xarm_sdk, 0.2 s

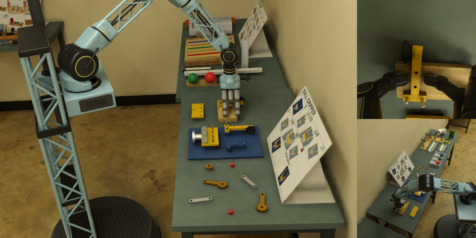R 758 10 25, 0 0 -100, -36 -93 0, 28, tips 0 -27 157, 30 122 159, 0 24 159, -30 122 159. Camera -23 -1739 1113, 24 82 -52, 95 -32 -7
arm.set_servo_cartesian([757.6, 10.4, 24.8, -179.9, 0.1, -20.8])
arm.set_gripper_position(158)
arm.move_thumb(0.0, -27.4, 157.3)
arm.move_index(30.3, 122.1, 159.4)
arm.move_middle(0.0, 24.2, 159.4)
arm.move_ring(-30.3, 122.4, 159.2)

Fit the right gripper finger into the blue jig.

arm.set_servo_cartesian([757.6, 10.4, 22.8, -179.8, 0.1, -20.8])
arm.set_gripper_position(123)
arm.move_thumb(0.0, -22.4, 158.3)
arm.move_index(30.3, 125.8, 155.8)
arm.move_middle(0.0, 20.2, 160.4)
arm.move_ring(-30.3, 124.9, 156.5)
